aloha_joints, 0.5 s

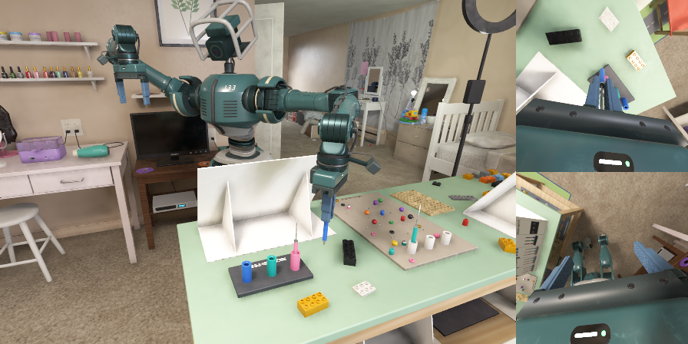R joints 138 43 -107 106 -53 97 -120, 377 -177 404, 0 0 -100, 0 -100 0, 110. L joints 100 68 -105 64 96 -86 -100, 479 553 179, -1 0 -100, 100 -9 -1, 10. Torso joints 396. Base. Camera 1072 675 504, -83 -43 -35, -46 89 -1
[1.737, 1.184, -1.841, 1.112, 1.681, -1.501, -1.743, 0.09, 2.404, 0.751, -1.872, 1.856, -0.924, 1.690, -2.091, 1.00, 0.396, 0.000, 0.000, 0.000]

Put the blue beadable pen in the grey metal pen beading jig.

[1.699, 0.893, -1.837, 0.975, 1.729, -1.477, -1.840, 0.00, 2.406, 0.750, -1.871, 1.854, -0.922, 1.692, -2.091, 1.00, 0.395, 0.000, 0.000, 0.000]
